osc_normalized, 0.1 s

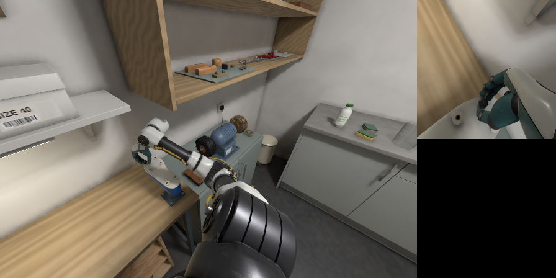R 506 -436 1024, -1 -1 -100, 98 21 -1, 22, tips 15 28 124, 24 65 125, 6 66 125, -10 40 66, -22 40 59. Base. Camera 27 -87 1535, 31 -74 -60, -92 -39 0

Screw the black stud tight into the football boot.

[0.000, 0.000, 0.000, 0.001, 0.000, 0.289, 0.53, 0.000, 0.000, 0.000, 0.000, 0.000, 0.000, 0.000, 0.000, 0.000, 0.000, 0.000, 0.000, 0.000, 0.000, 0.000, 0.000, 0.000, 0.000]
